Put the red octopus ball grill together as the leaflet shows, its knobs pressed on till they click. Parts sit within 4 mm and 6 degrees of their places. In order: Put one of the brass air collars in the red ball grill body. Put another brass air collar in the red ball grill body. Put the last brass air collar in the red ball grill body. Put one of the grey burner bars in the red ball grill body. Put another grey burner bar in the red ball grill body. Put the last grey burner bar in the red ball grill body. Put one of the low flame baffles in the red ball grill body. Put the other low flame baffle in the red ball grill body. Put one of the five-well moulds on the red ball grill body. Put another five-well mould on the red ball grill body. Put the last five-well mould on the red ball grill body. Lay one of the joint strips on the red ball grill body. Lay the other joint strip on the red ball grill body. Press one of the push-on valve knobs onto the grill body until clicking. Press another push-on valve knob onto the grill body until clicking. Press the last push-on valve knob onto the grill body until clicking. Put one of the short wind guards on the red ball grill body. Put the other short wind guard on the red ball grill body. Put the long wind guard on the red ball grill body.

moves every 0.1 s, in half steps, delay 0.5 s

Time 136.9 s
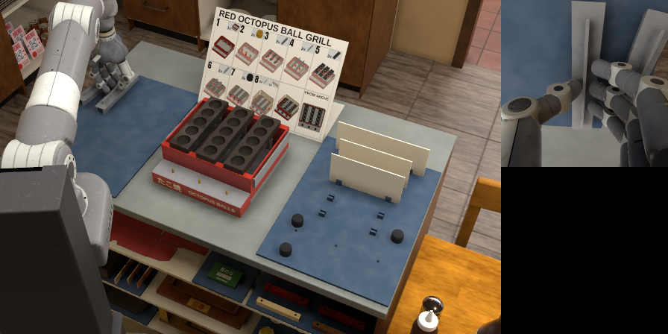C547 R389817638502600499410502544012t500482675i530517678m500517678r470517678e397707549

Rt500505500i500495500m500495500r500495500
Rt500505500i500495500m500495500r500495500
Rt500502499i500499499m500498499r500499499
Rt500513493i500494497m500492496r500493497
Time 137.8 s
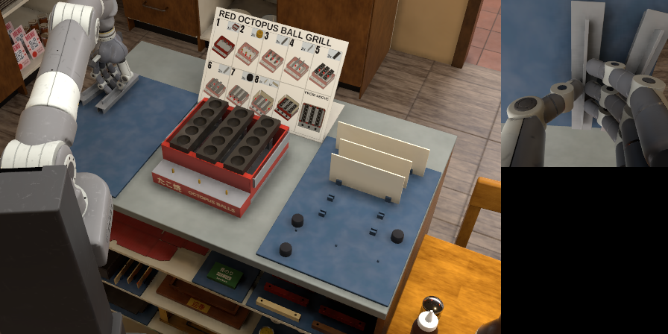C547 R389817638502600499410502544001t500486677i530510679m500510679r470510679e397707549

hold
hold
R509472491
R522446480
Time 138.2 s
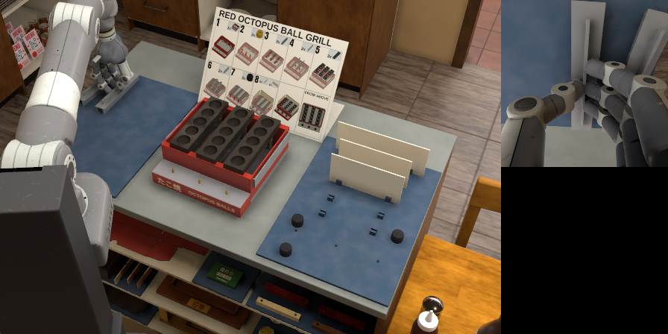C547 R389817638502600499410502544000t500488675i530510677m500509678r470509678e397707549

R550442459
R576456437
R588462428
R589462426497502501500
R587462425
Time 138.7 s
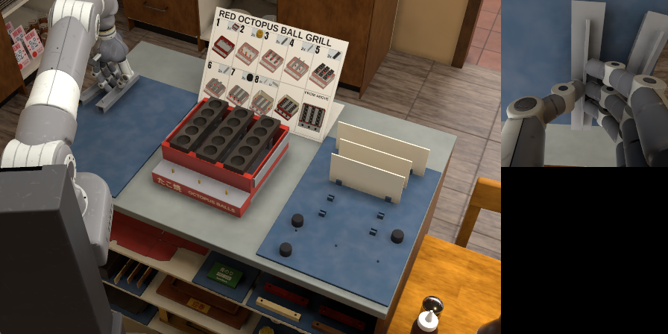C547 R391811636502600500410502544000t500488675i530510677m500509678r470509678e399699547

R586462427
R589464426
R589464426498502499500
R589462426
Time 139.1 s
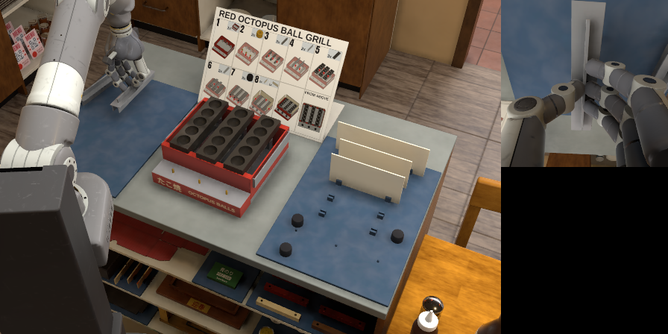C547 R407803623502600500410502544000t500488675i530510677m500509678r470509678e408683541

R588462428
R589464426
R589466426497502501500
R586468427
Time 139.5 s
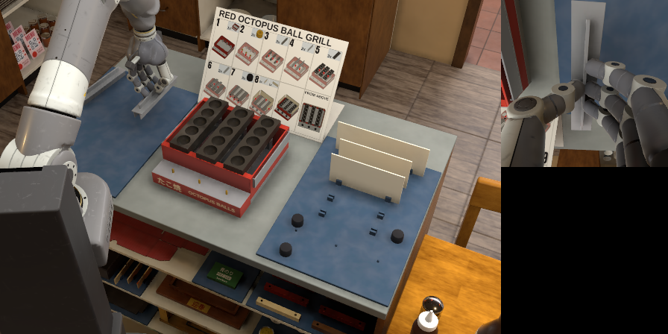C547 R429794604502600500411502545000t500488675i530510677m500509678r470509678e421665527

R584474430
R571488441
R558504452498502499500
R539522467
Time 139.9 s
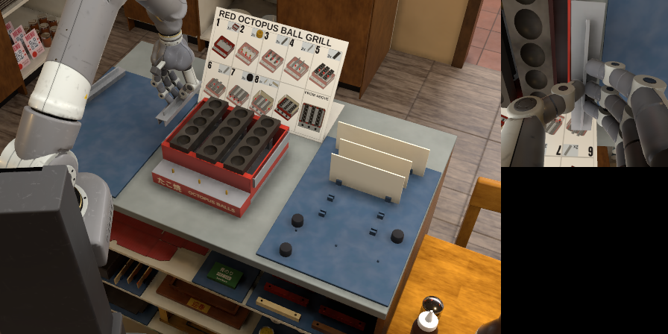C547 R447787590502600500411502545000t500488675i530510677m500509678r470509678e427657517

R521532482
R509522491
hold
R500498500
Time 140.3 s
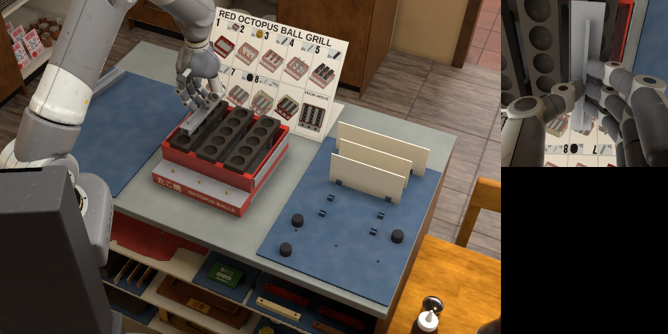C547 R464783576502600499411502546000t500488675i530510677m500509678r470509678e434651506

hold
hold
R499504502502500501500
R497510501
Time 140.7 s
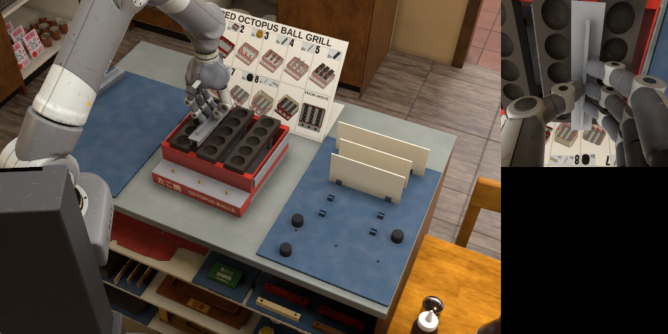C547 R469788572502600499412502547000t500488675i530510677m500509678r470509678e437653506

R500512500
R500510500
R500506500
hold
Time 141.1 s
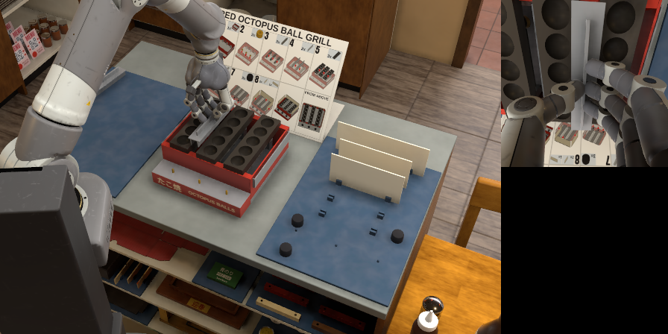C547 R469788572502600499412502547000t500488675i530510677m500509678r470509678e437653506

hold
hold
R498506499
R498514499
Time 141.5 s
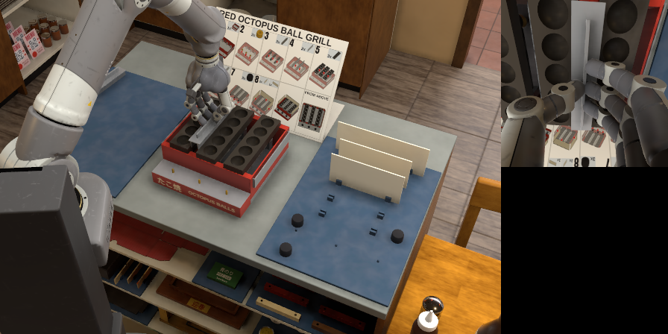C547 R469791572501600499412502547000t500488675i530510677m500509678r470509678e438654507

R500516500
R500514500m500483492
R500508500
hold
R500500500
hold
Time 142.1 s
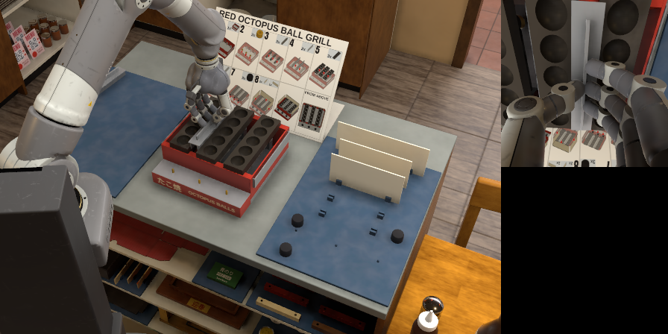C547 R469793572501600499412502547000t500488675i530510677m500509678r470509678e439655508

Rt500520490i500489495m500487494r500489495
Rt500507497i500496498m500496498r500496498
Rt500499500i500501500m500501500r500501500
Rt500498500i500502500m500502500r500502500
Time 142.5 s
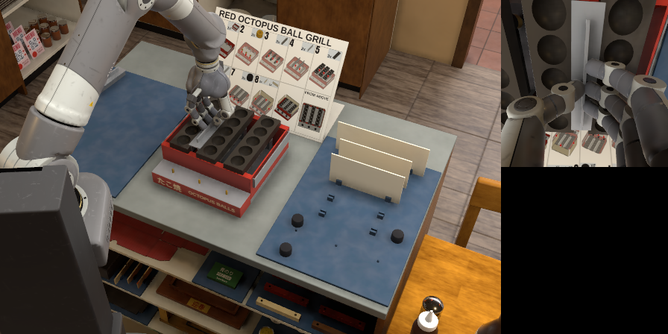C547 R469795572501600499412502547000t500488675i530510677m500509678r470509678e439656508

Rt500497500i500503500m500503500r500503500
Rt500496500i500504500m500504500r500504500
Rt500495500i500504500m500505500r500505500
Ri500504500
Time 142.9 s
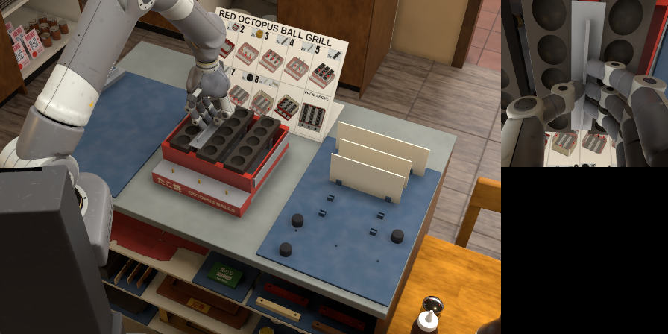C547 R469795572501600499412502547000t500488675i530510677m500510678r470510678e440656508

Rt500498500
hold
hold
hold
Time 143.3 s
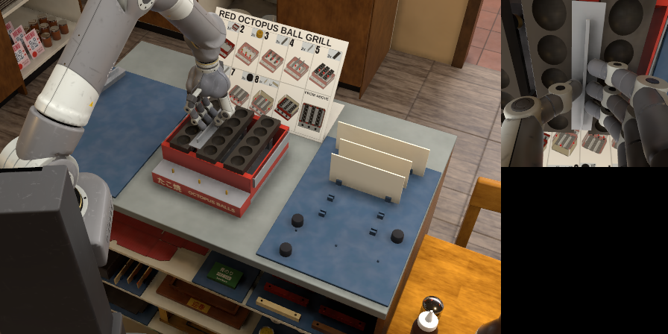C547 R469795572501600499412502547005t500485676i530513678m500513678r470513678e439656508

R486476508t500498500i500502500m500502500r500502500
R468458521
R442464539500502500500
R422484555
R412502563500502500500
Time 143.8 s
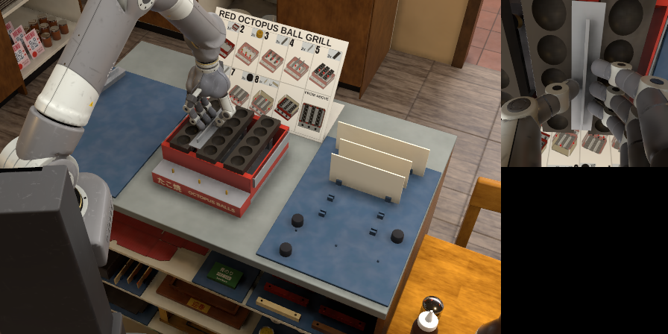C547 R469795572501600499412502547012t500481676i530517678m500517678r470517678e439656508

R409512566500504500500
R407514565500504500500
R407516565500504500500
R408518563
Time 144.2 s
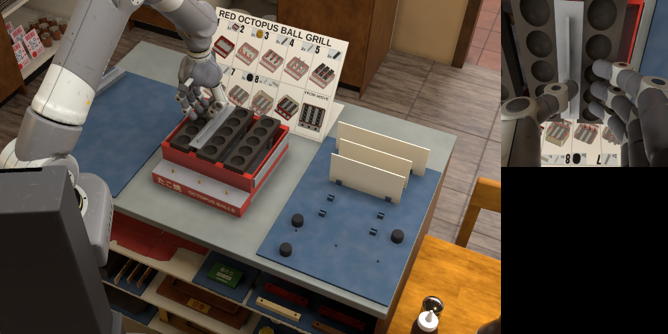C547 R459788578501600500412501547016t500479676i530518678m500518678r470518678e433654510

R408518563500502500500
R407518565
R407518565502504501500
R407518565
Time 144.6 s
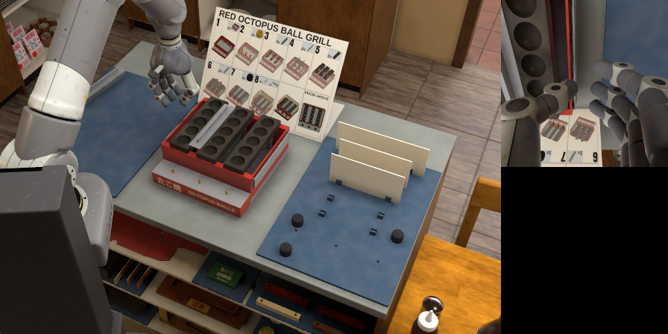C547 R438791593501600499413502550016t500479676i530519678m500518678r470518678e423659521

R408518563503502499500
R408518563501504498500
R409518566
R409520566502502501500
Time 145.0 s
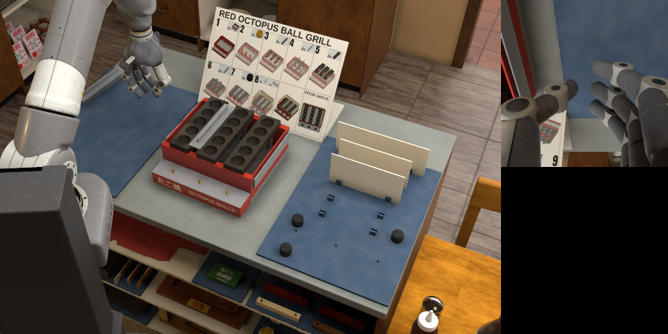C547 R417795608502600498414502552016t500479676i530519678m500518678r470518678e413667531

R411520563502504501500
R418520557
R429520550502502501500
R447522537
